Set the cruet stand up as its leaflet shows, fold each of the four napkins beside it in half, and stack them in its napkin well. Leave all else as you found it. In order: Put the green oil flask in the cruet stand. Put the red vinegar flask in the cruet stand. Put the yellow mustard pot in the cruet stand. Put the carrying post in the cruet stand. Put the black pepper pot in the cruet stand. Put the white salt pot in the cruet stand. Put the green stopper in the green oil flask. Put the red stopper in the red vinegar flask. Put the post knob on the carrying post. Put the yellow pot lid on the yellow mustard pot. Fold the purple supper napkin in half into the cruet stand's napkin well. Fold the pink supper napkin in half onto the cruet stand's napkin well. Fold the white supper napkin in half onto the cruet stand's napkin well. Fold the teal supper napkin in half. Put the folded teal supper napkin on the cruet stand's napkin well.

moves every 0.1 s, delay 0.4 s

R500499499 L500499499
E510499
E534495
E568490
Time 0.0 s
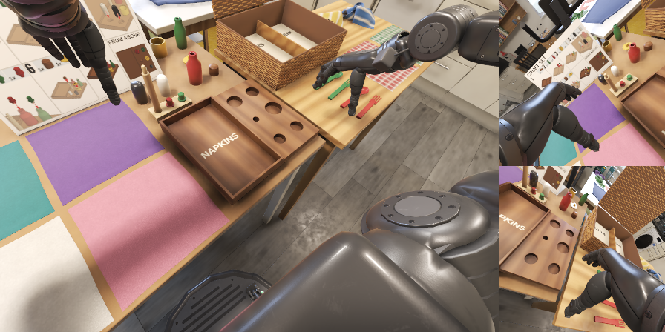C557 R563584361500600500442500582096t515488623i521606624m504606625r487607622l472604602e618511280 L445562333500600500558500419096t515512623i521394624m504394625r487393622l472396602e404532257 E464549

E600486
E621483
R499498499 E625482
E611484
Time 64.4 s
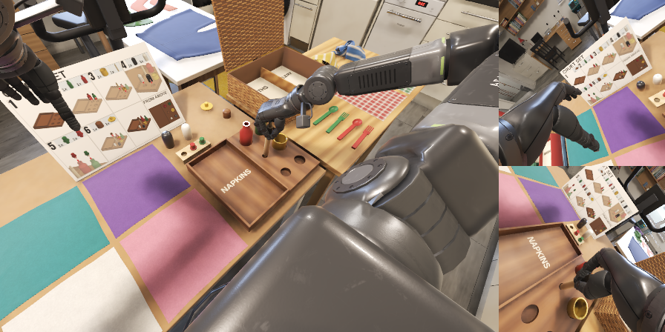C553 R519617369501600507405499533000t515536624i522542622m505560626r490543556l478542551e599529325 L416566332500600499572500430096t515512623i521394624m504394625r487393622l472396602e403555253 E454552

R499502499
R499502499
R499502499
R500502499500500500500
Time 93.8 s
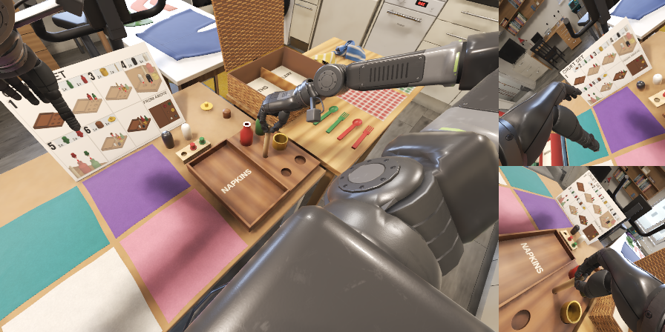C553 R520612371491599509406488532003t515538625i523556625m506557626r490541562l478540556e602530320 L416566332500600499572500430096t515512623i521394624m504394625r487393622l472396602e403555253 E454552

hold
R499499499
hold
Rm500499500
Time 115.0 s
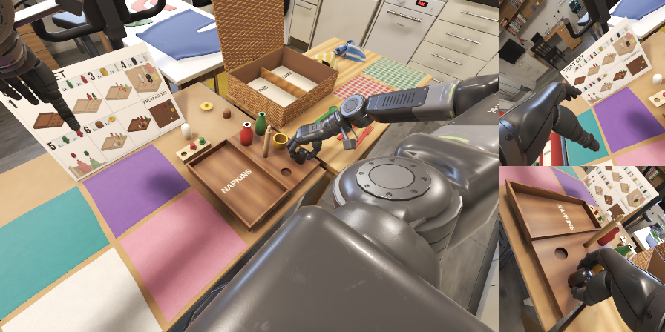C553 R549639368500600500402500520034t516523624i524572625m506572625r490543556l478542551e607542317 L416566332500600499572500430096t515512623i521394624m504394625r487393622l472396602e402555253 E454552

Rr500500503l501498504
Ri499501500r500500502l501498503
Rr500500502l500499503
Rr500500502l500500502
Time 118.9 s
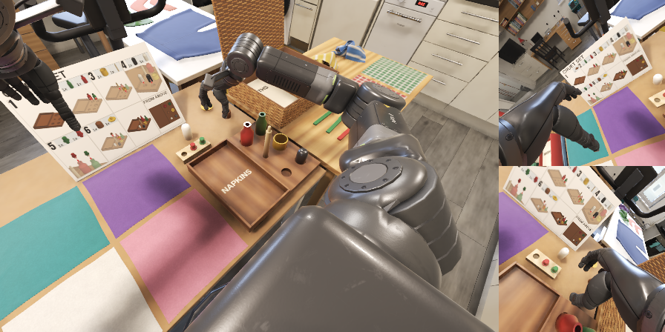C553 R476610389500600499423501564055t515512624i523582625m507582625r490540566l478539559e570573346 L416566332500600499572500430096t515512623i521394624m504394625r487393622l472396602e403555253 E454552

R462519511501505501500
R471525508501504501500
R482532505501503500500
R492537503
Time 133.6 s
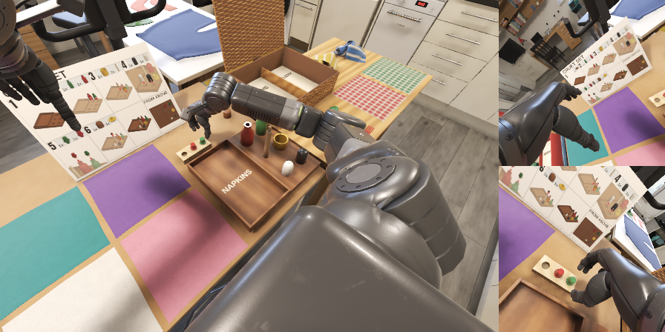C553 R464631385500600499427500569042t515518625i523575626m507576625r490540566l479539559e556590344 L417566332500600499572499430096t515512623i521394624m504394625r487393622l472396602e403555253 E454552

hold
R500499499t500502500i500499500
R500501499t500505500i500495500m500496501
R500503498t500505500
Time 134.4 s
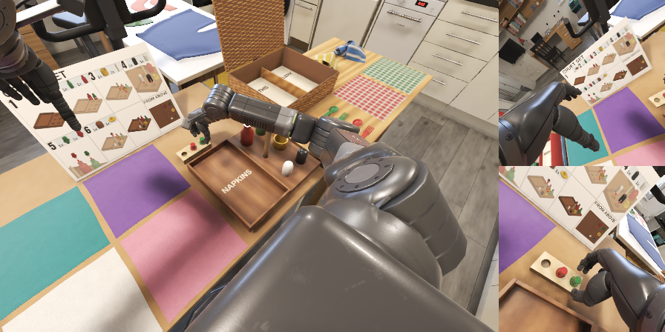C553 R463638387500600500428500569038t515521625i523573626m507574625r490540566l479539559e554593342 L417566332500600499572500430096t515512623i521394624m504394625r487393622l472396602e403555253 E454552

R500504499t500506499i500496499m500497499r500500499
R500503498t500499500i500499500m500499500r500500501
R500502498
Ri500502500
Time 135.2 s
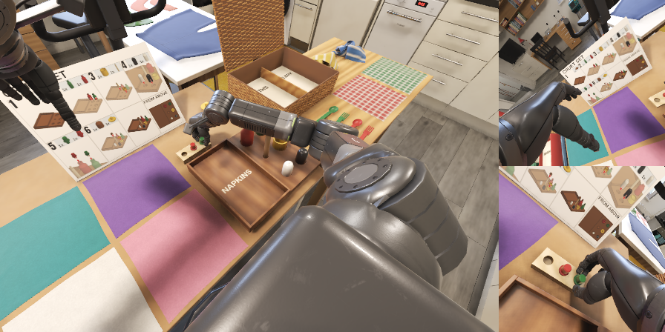C553 R463643387500600500428500569024t515527624i523566625m507567625r490540566l479539559e554594342 L416566332500600499572500430096t515512623i521394624m504394625r487393622l472396602e403555253 E454552

Rt500504500i500496500m500495500
Rt500505500i500496500m500496500
Rt500505500i500496500m499500500
Rt500508497i500499499m499497498r500500499
Rt500508497r500500497l500501498
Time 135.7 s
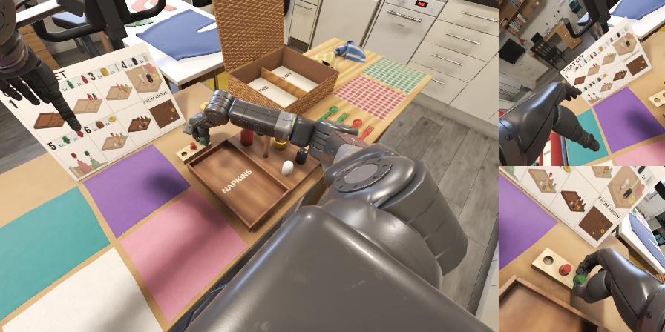C553 R463643387500600500428500569020t515529625i523564625m507563625r490540567l479539559e554594342 L416566333500600499572500430096t515512623i521394624m504394625r487393622l472396602e403555253 E454552

Rt500510497i500497499m500495499
Rt500506499r500500497
Rl501500499
Rt500507499m500495499
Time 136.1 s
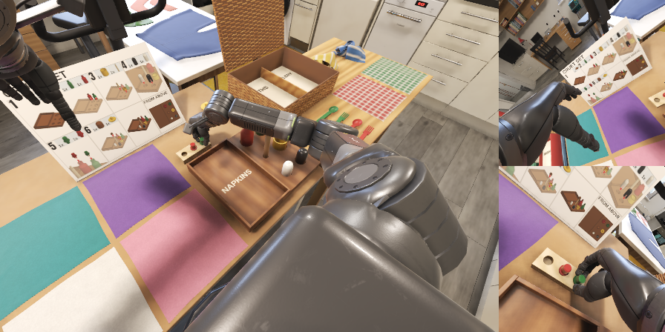C553 R463643387500600500428500569014t515532624i523561625m506562625r490540566l479539559e554594342 L416566333500600499572500430096t515512623i521394624m504394625r487393622l472396602e403555253 E454552

Rt500508498m500495498r500501499l500500499
Rt501510498i499497500m500494498r500501498l500500499
R500498499t501511497i499497499m500493497l500500498
R500496499
R500493499t501513496i499495498m500491497r500501498l500501498
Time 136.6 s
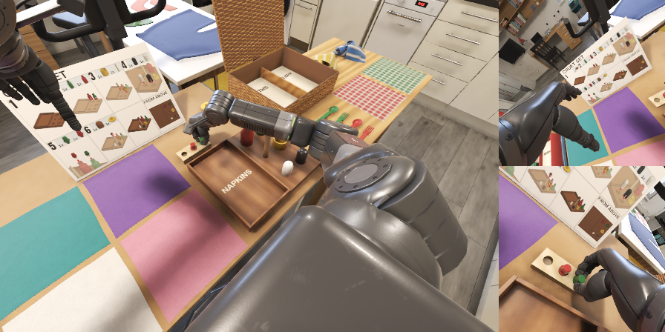C553 R463642387500600500428500569012t515533624i524560625m506561625r490540563l479540557e554594342 L417566333500600499572500430096t515512623i521394624m504394625r487393622l472396602e403555253 E454552

R500489499t501514495i499494498m500490496
R500486498t501515495r499501497l500501498
R500484498i499493498m499489495l500501498
R502483499t501513496i499494498r500501497l500501498
R503481501t500508498i499496499m499492496r500501498l500501498
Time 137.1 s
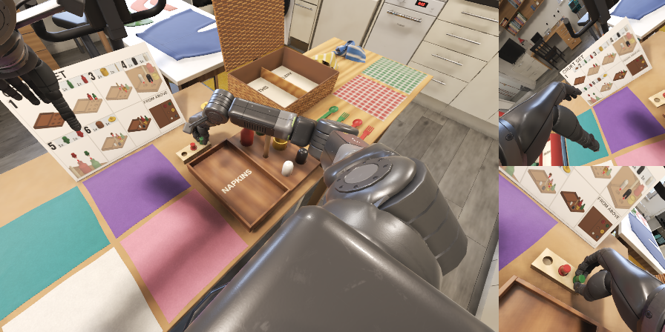C553 R463642387500600500428500569012t516533624i523560625m506561626r490541561l479540555e554594342 L416566332500600499572499430096t515512623i521394624m504394625r487393622l472396602e403555253 E454552

R504476501i499497499
R505470501t500508498m500493497
R507465501t500508498i500498499e506484507
R508463502e507482507
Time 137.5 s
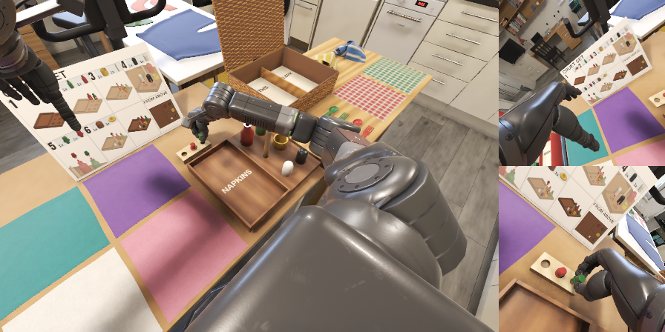C553 R463636387500600500428500569011t516534624i524559625m506561626r490542558l478541552e555592343 L417566332500600499572500430096t515512623i521394624m504394625r487393622l472396602e403555253 E454552

R512466503500499500500t500507498m500494497
R517472504i500498500
R524481506500497500500
R531488508500496500500t500508498m500493497
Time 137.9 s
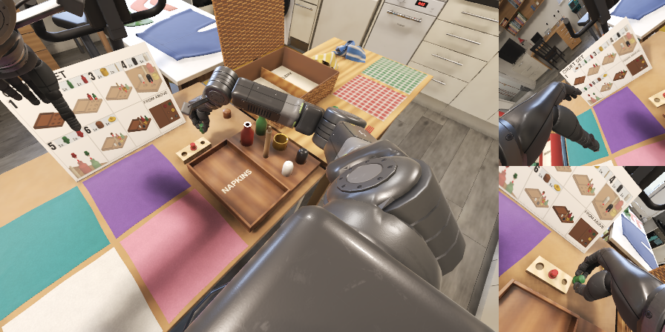C553 R465625388500600500428500569012t515533624i523559625m506561626r490543556l478542551e557587345 L416566332500600499572499430096t515512623i521394624m504394625r487393622l472396602e403555253 E454552

R536494508500495500500
R537496508500495500500
R537498508500495500500t500506498
R537497509500495500500m499494497r500500501l501499501
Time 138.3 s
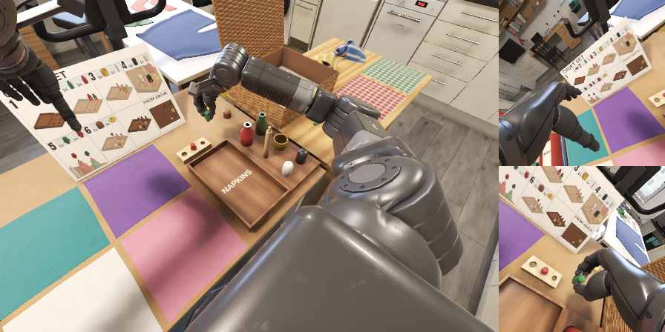C553 R472614390500600500426500567012t515533624i524560625m506561626r490543556l478542551e563581346 L416566332500600499572499430096t515512623i521394624m504394625r487393622l472396602e403556253 E454552

R537497509500495500500t500505499i499499500r500499501
R538497509500495500500t500506499
R538498509500495500500t500508498i499498499m500494497
R537498508500496500500
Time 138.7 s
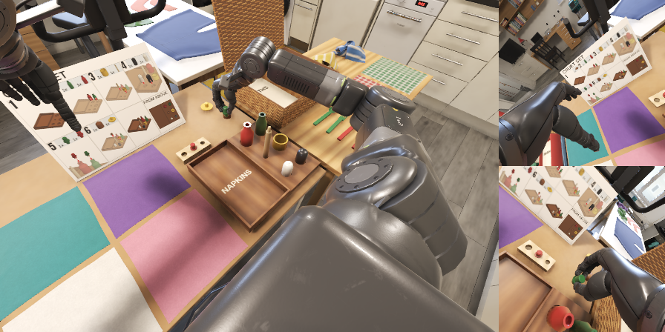C553 R487612394500600500422500562012t515533624i524559625m506561626r490543556l478542551e576573343 L416566332500600499572499430096t515512623i521394624m504394625r487393622l472396602e403556253 E454552

R532500507500496500500t500507498i500498499
R528503506
R520508504t500507498
R512510502t500508498m500493497r500501499
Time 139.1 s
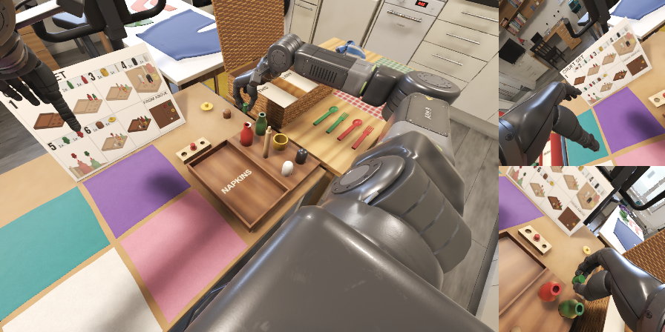C553 R503612398500600500417500556012t515533625i523559625m506560625r490542557l479541552e586561339 L416566332500600499572499430096t515512623i521394624m504394625r487393622l472396602e403556253 E454552

R505507500500499499500l500501499
hold
hold
Rr500500499
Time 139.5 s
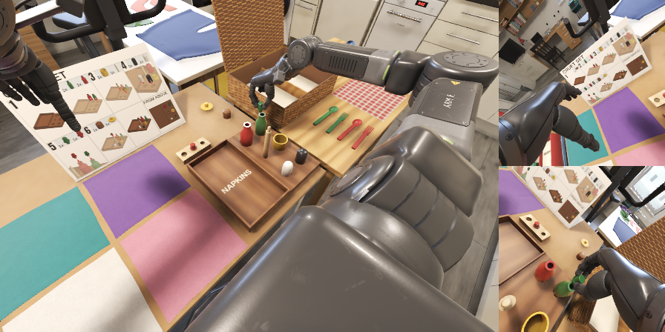C553 R515614401500600500415500553012t515533624i524559625m506561625r490542557l479541552e591552337 L416566332500600499572500430096t515512623i521394624m504394625r487393622l472396602e402556253 E454552

hold
hold
R500499499
R499500499
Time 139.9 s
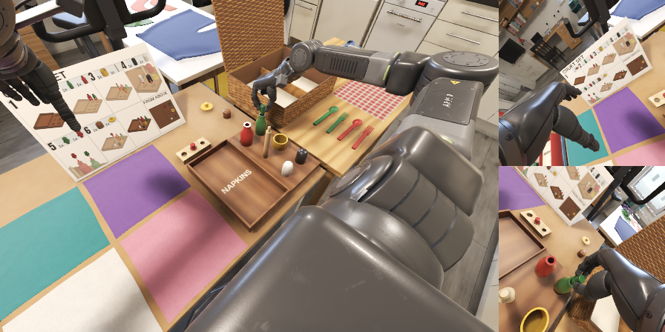C553 R516616402500600500415500552012t515533625i524559625m506561625r490543556l478542551e591552337 L416566332500600499572499430096t515512623i521394624m504394625r487393622l472396602e402556253 E454552

R499501499
R499502499
R500502498
R500502498
R500502498
R500503499
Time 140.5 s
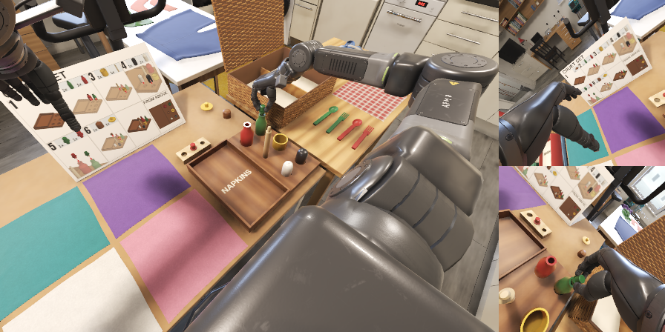C553 R516616402500600500415500552012t515533625i524559625m506561625r490543556l478542551e591553337 L416566332500600499572499430096t515512623i521394624m504394625r487393622l472396602e402556253 E454552

R500504498500500500500
R500498499
hold
hold
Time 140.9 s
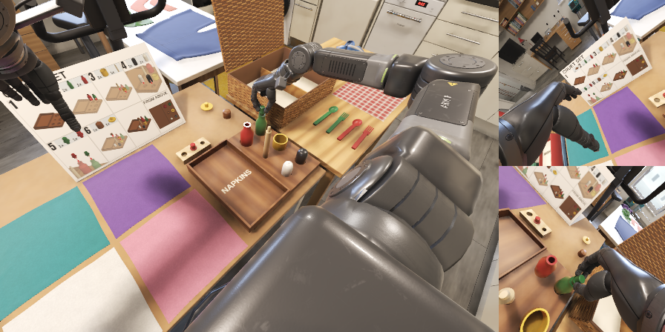C553 R516617402500600500415500552012t515533624i524559625m506560625r490543556l478542551e590553337 L416566332500600499572500430096t515512623i521394624m504394625r487393622l472396602e402556253 E454552

hold
hold
hold
R500499498t501515495i499494498m499489495r500500501
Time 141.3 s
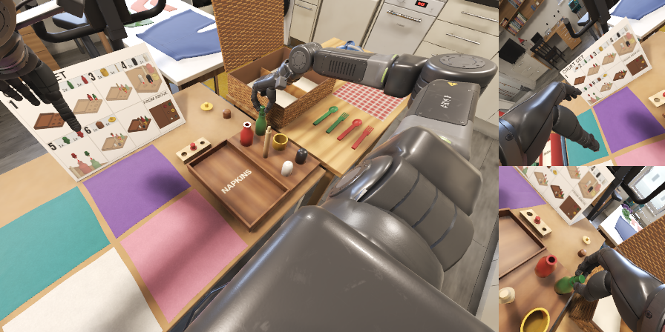C553 R516617402500600500415500552012t515533624i524559625m506561625r490543556l478542551e590553337 L416566333500600499572499430096t515512623i521394624m504394625r487393622l472396602e403556253 E454552

R500500498t502524490i498490496m499485492
R500501498t502526489i498489496m499484491
R500503498t503526489m500483491r499500499
R500504498t503526489i498489496m500482490
R501505498t503526489i498488496
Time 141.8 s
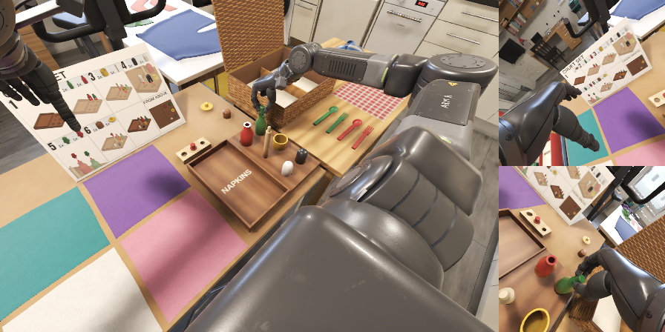C553 R516617402500600500415500552011t515533624i523559625m506560625r490543556l478542551e590553337 L416566332500600499572500430096t515512623i521394624m504394625r487393622l472396602e403556253 E454552

R501507498t502526489
R501508498t502525490i498489496r500501500
R501509498
R501511498t502523491i498490496m500483491
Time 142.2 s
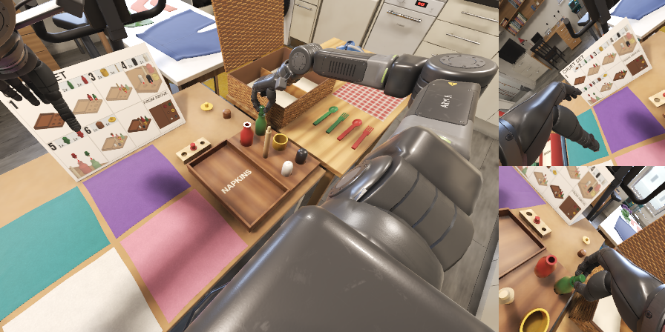C553 R516618402500600501415500552009t516535624i524559625m506561625r490543556l478542551e590553337 L416566333500600499572500430096t515512623i521394624m504394625r487393622l472396602e402556253 E454552

R501512497t502522491
R501513497t502524490m499487494
R501515497t502523491
R501516497t502524490m498486494
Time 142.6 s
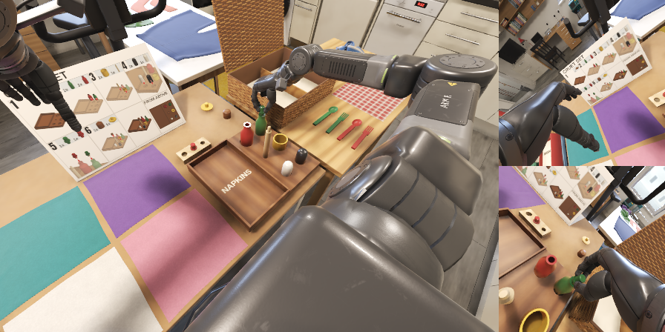C553 R516618403499600501415499552009t515535624i524558625m506561625r490543556l478542551e591553337 L416566333500600500572500430096t515512623i521394624m504394625r487393622l472396602e403556254 E454552

R501516497t503525490i498489496m500485493
R501516497
R501516497t504526489i498488496m500484493
R501516497
